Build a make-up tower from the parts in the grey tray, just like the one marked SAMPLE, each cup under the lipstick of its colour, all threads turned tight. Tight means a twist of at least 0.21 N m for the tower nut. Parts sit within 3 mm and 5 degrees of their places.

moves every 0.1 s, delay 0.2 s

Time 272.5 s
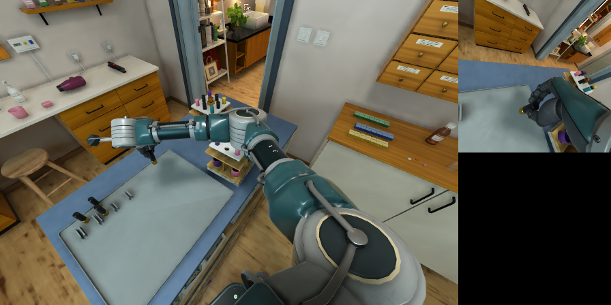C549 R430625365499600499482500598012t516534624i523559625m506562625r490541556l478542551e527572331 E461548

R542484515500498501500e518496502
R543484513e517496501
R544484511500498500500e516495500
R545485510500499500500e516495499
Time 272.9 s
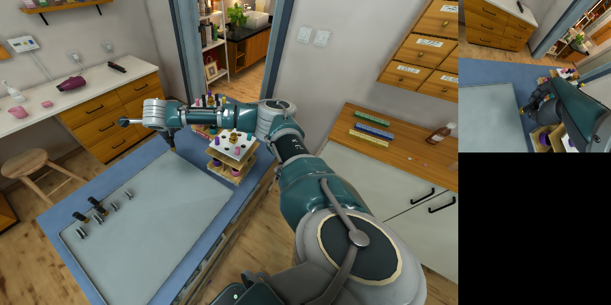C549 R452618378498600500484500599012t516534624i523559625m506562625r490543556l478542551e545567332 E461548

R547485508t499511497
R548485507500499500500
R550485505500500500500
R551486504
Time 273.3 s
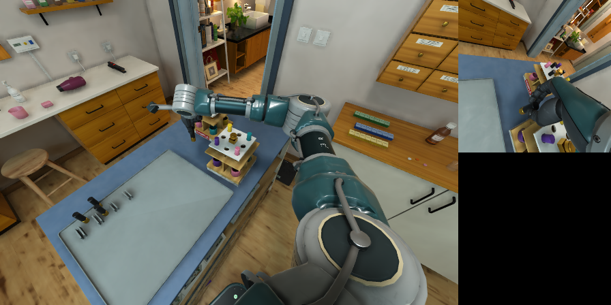C549 R473612386499600500486499599012t515534624i523559625m506562625r490543556l478542551e563563329 E461548

R552486505500500500500
R553487506500501500500
R553487506
R551491506500501500500
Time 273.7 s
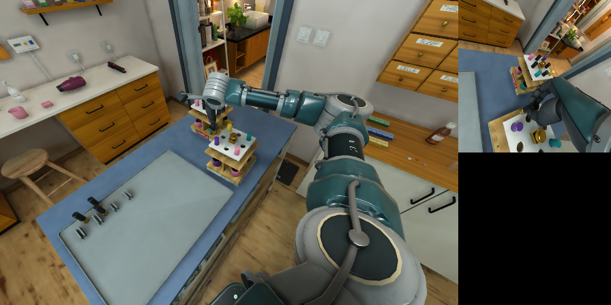C549 R493607389499600501487499599012t515534624i523559625m506562625r490543556l478542551e581560322 E461548

R542505505
R530519503
R516523501500501500500
R506518499
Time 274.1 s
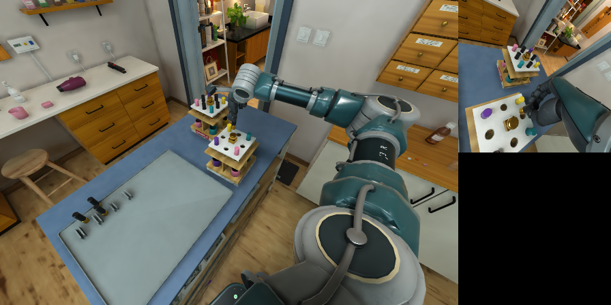C549 R511607392499600501488499599012t515534624i523559625m506562625r490543556l478542551e592557314 E461548

R502509498
hold
Rt498511496
hold
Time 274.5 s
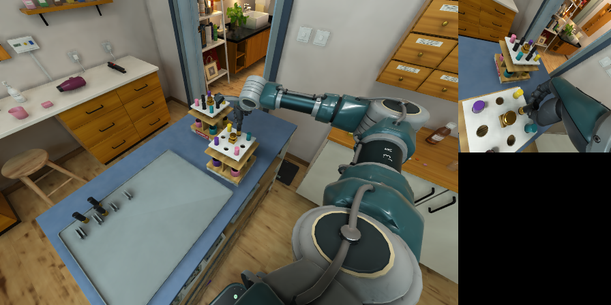C549 R514613392499600501489499599012t515534624i523559625m506562625r490543556l478542551e593558313 E461548

R501500499
R501502500
R502505500499500500500
R502506499e473508520
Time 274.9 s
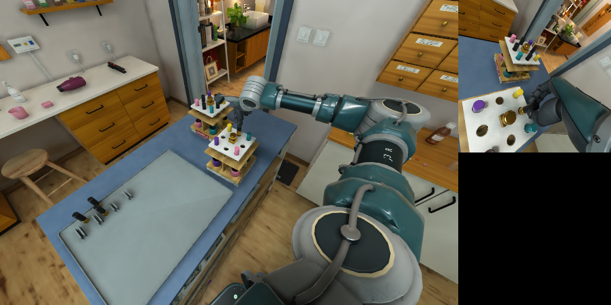C549 R514613393499600501489499599012t514534624i523559625m506562625r490543556l478542551e592558314 E461548

R502506498
R501504498
R501506497
R501507498
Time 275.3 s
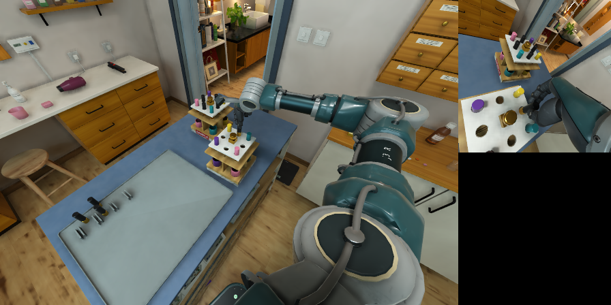C549 R514615393499600500489500599012t514534624i523559624m506562625r490543556l478542551e592557314 E461548

R501507498
R501506498
R501505498501501499500
R501506498t500510497
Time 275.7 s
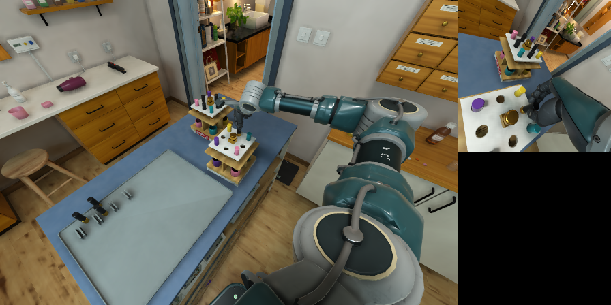C549 R514618393499600500489500599012t514534624i523559624m506562625r490543556l478542551e592558314 E461548

R500506497
R501506498
R501506498
R501507498
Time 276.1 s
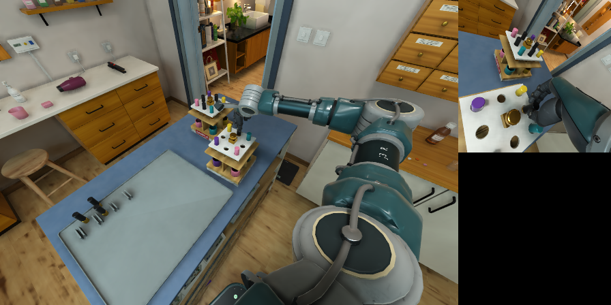C549 R514620393500600500490500599012t514534624i523559624m506562625r490543556l478542551e591558314 E461548

R501506498
R501506498
R501506497500500499500
R501506497
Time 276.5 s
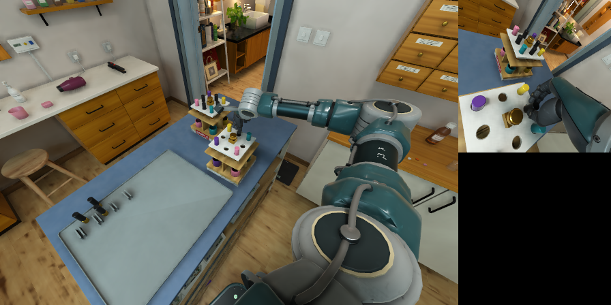C549 R514623393500600500490500599012t514534624i523559624m506562625r490543556l478542551e591559315 E461548

R501505498
R501504498501500500500
Rt500512496i500496498m500491496
Rt501514496
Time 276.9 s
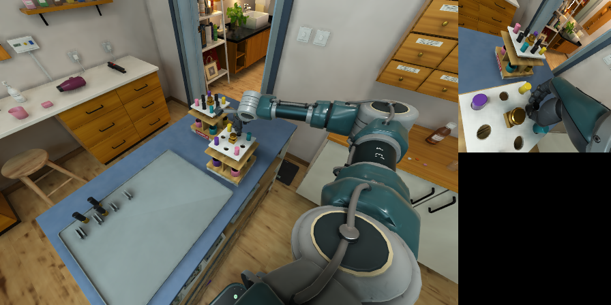C549 R514625393500600501490499599012t514534624i523559624m506562625r490543556l478542551e590560315 E461548

Rt501515494i499495498m500490495
R501501498t500509497i499497499m500494497
Rt500501500i499500500m500499500
R501500498t500499500i500501500m500501500
Rt500499500i500502500m500502500
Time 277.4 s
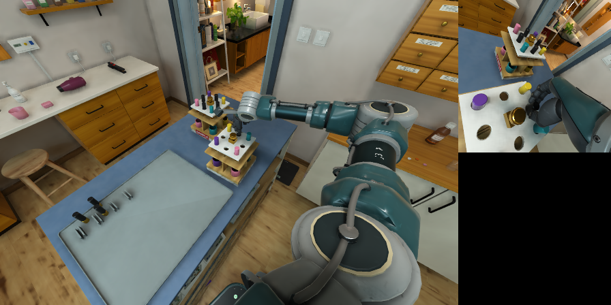C549 R514625393500600501490499599013t514532624i523558624m506562625r490543556l478542551e590560315 E461548

Rt500498500i500503500m500502500
Rt500498500i500503500m500502500
Rt500493500i500507501m500506500r500499502l500499502
Ri501507501r500499504l501498503
Ri501506501r501497505l501498505
R502499498m501501500r500499506l500499503
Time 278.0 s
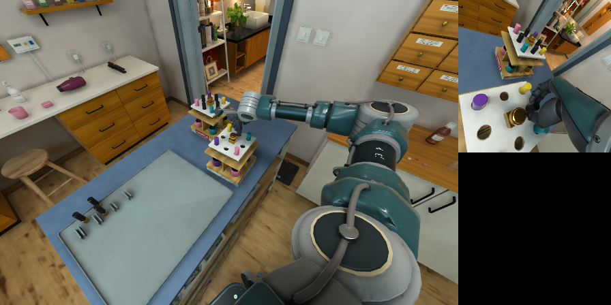C549 R514625393500600501490499599023t514528624i523565624m506568625r490542557l478541552e590559315 E461548

R501493498t501499500i500502500r500500504
R500486499499501500500i500501500r500501503l500500502
R500476499r500500502
R500469499r500500502
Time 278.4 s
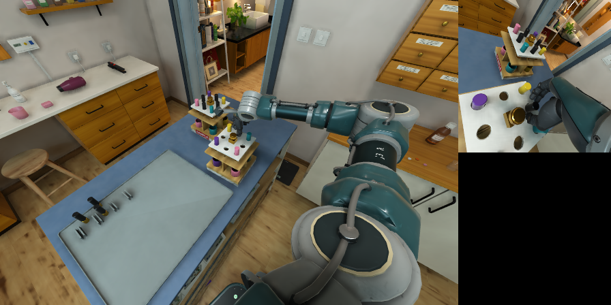C549 R514622393501600500490500600030t515525624i524569625m506570625r490541564l478540556e591559315 E461548

R501471498l500500502
R501479498r500500501
R501488498
Rl501500501
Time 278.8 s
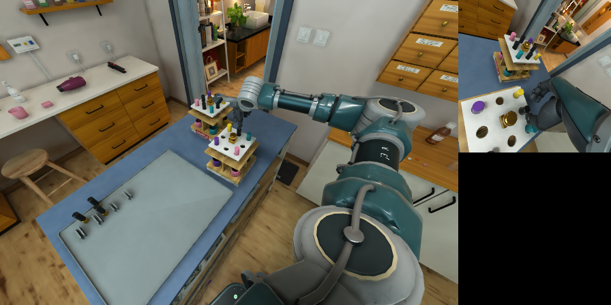C549 R514612393500600500490500600030t515524624i524569625m507570625r490541565l478539558e591557314 E461548

hold
hold
B500503502
B498513509
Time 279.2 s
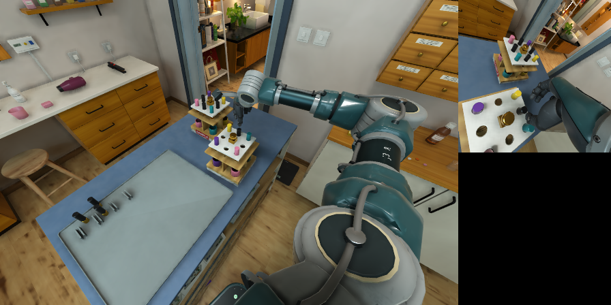C549 R514610392500600500490501600030t515524624i524569625m507570625r490540566l479539559e591557314 E461548

B495529521
B492544531
B491552536
B491549534
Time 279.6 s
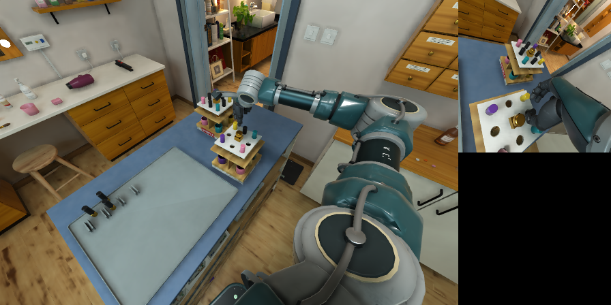C549 R513610392500600499491501600030t515524624i524569625m507570625r490540566l479539560e589557313 E461548

B493538527
B496520515
B499510507
B502515511
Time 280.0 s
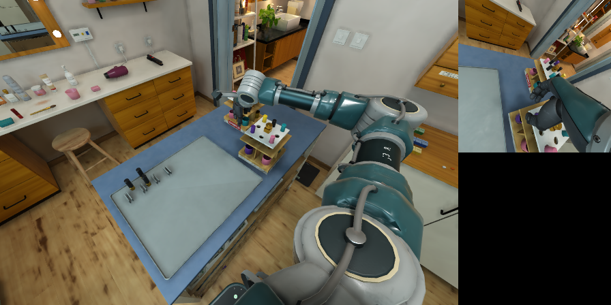C549 R515609393501600500490500600030t515524624i524569625m507570625r490540566l479539560e594557316 E461548

B504532522
B504547532
B504553536
B504549533
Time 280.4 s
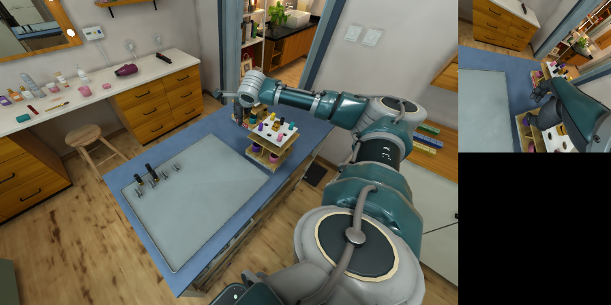C549 R512610392500600499491501600030t515524624i524569625m507570625r490540566l479539560e588557313 E461548

B503536524
B501517511
hold
hold
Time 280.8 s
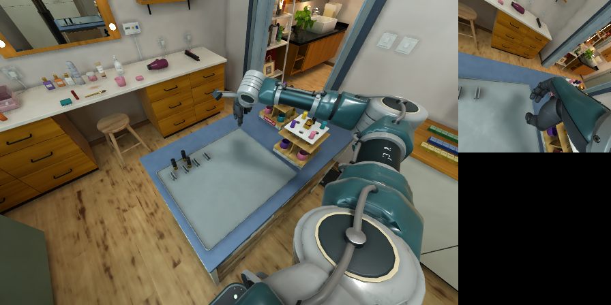C549 R515609393501600500490500600030t515524624i524569625m507570625r490540566l479539560e595557316 E461548

R503501501
hold
hold
hold
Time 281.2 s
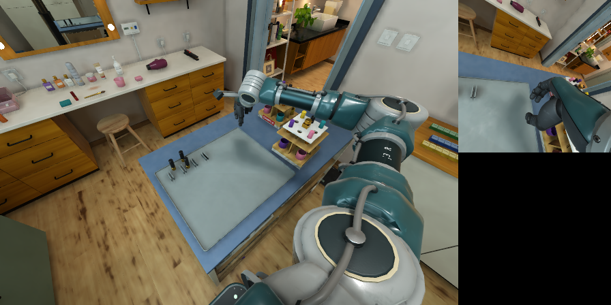C549 R513610392500600499491501600030t515524624i524569625m507570625r490540566l479539560e591557314 E461548

hold
hold
hold
hold
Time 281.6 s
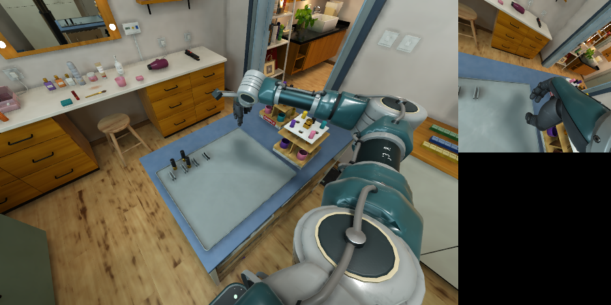C549 R514610393501600500490500600030t515524624i524569625m507570625r490540566l479539560e591557314 E461548

R495497496
R489495496500502500500
R479503494500503500500
R470515492500505500500
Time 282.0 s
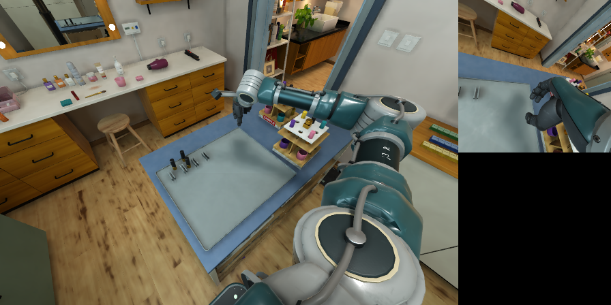C549 R510609392500600500492501600030t515524624i524569625m507570625r490540566l479539560e590557316 E461548

R461523489500506500500
R456525488501506501500
R454526486501506501500
R454526485501506500500
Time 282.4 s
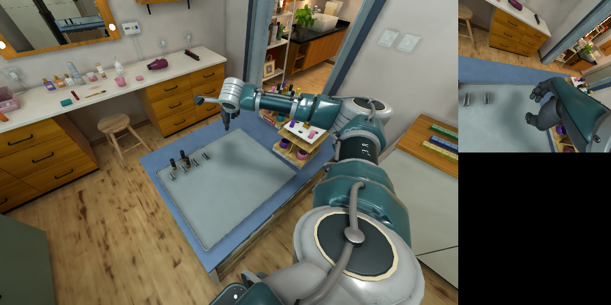C549 R496617389500600499499501600030t515524624i524569625m507570625r490540566l479539560e579563323 E461548

R453525484500506500500e429522521
R452525483500505501500
R451524483501504501500
R451526481500504501500
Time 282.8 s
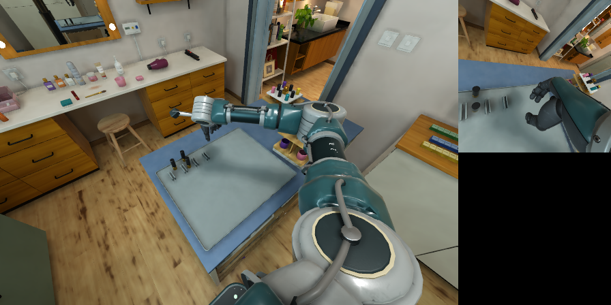C549 R478628385499600499509501600030t515524624i524569625m507570625r490540566l479539560e561569329 E461548

R451526480500504501500
R454528479500503501500
R463531480500500502500e437520494
R474531482500499502500
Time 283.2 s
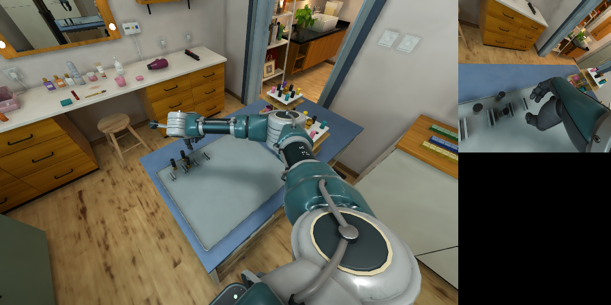C549 R460640381500600499519501598030t515524624i524569625m507570625r490540566l479539560e542578330 E461548

R484524484
R489516483
R490506484
hold
